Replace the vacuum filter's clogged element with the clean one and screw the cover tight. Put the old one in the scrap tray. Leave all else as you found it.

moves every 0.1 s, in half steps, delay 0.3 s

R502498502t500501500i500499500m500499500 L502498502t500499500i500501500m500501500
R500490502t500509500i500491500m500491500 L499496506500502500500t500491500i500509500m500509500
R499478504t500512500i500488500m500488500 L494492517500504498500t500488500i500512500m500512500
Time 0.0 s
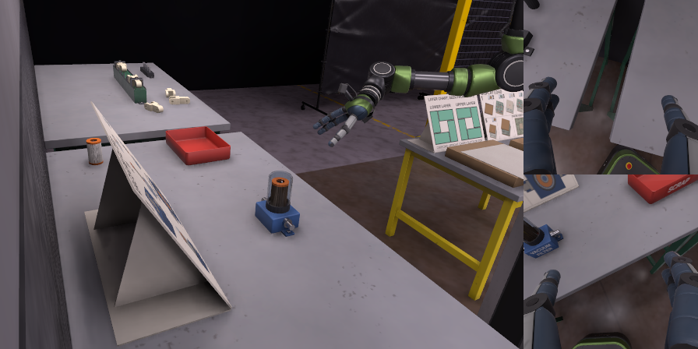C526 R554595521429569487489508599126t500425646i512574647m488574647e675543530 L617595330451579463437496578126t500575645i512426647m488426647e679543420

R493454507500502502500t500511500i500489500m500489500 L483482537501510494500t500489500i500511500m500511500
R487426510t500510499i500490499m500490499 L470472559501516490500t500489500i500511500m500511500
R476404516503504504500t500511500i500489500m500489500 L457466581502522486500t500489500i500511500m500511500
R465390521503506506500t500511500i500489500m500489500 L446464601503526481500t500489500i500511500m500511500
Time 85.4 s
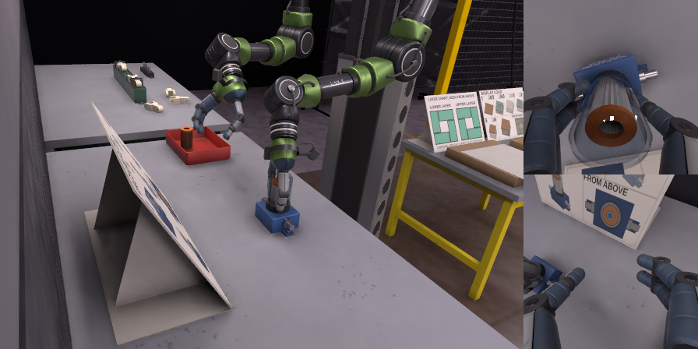C526 R477587492470574440411500545065t500458646i512541647m488541647e532543601 L518614458499600500510500400048t500534645i512468646m488469646e591539516

L505496503t500484496i500513497m500512497
Lt500498500i500501500m500501500
L505494503t500501500i500499500m500499500
L505492503
L503484504t500501500i500499500m500499500
L502470502t500502500i500497500m500497500
L500446502t500510500i500489500m500486500
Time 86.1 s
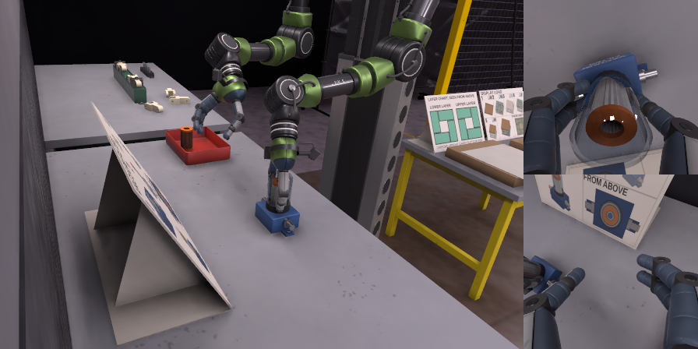C526 R477587492470574440411500545065t500458646i512541647m488541647e532543601 L519614458500600500509500400052t500536645i512466647m488468647e592539516

L502422502t500512500i500489500m500488500
L506400499t500507500
L514388496
L532392487
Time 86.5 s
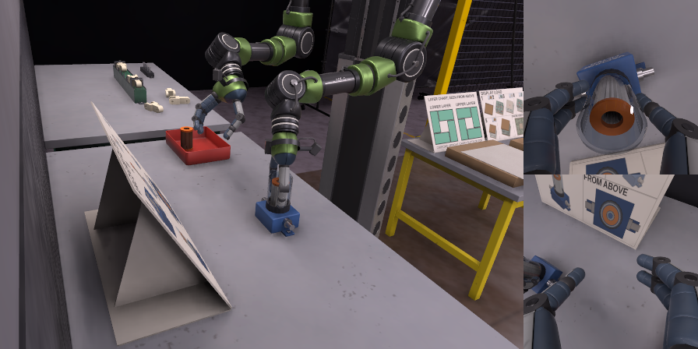C526 R477587492470574440410500545065t500458646i512541647m488541647e532543601 L519607458499600500507500400069t500545645i512459647m488458647e593539517

L553404476
L582426464
L600442455
L604456452
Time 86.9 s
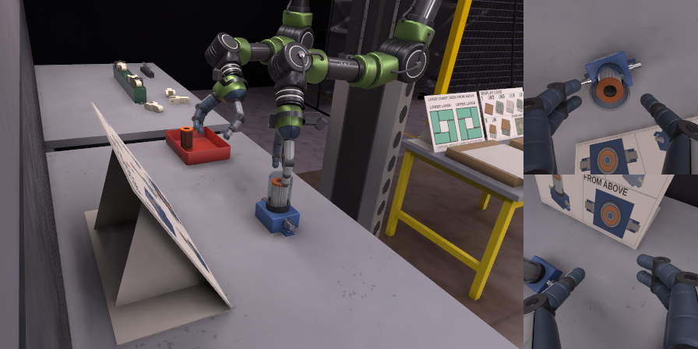C526 R477587492470574440410500545065t500458646i512541647m488541647e532543601 L522590456499600500507500400075t500547645i512455647m488455647e596540518

L597468455
L572476467
L549484479
hold
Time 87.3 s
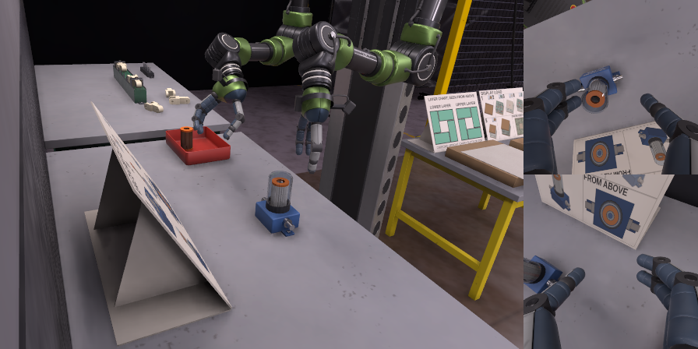C526 R477587492470574440410500545065t500458646i512541647m488541647e532543600 L538582449499600500507500400075t500547645i512455647m488455647e604542519

L514496496
hold
hold
hold
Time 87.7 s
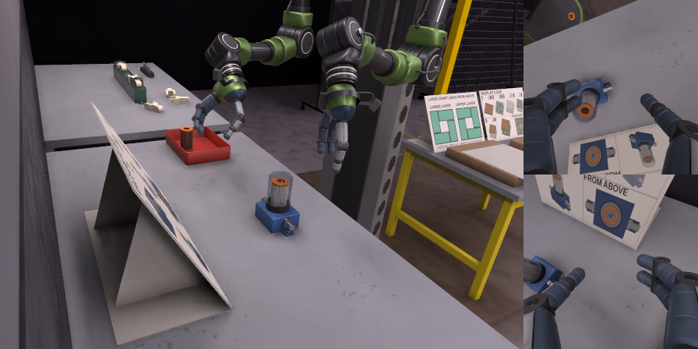C526 R477587492470574440411500545065t500458646i512541647m488541647e532543600 L544580446499600500507500400075t500547645i512455647m488455647e606542520

hold
hold
hold
hold
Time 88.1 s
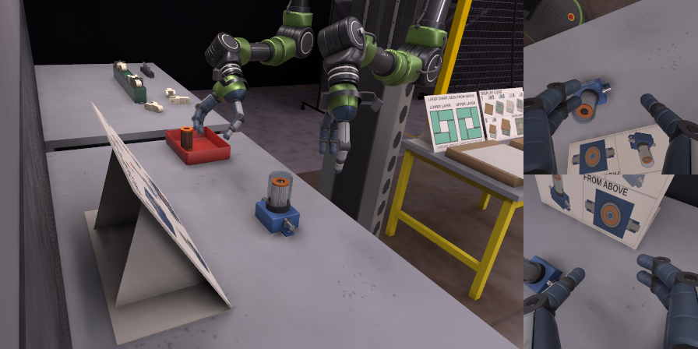C526 R477587492470574440411500545065t500458646i512541647m488541647e532543600 L544580446500600500507500400075t500547645i512455647m488455647e606542520

hold
hold
hold
hold
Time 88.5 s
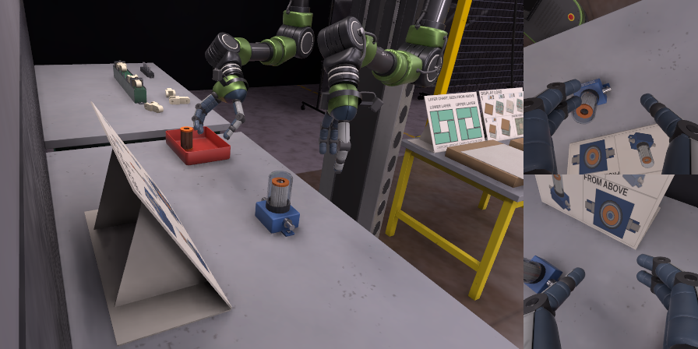C526 R477587492470574440411500545065t500458646i512541647m488541647e532543600 L544580446500600500507500400075t500547645i512455647m488455647e606542520

done
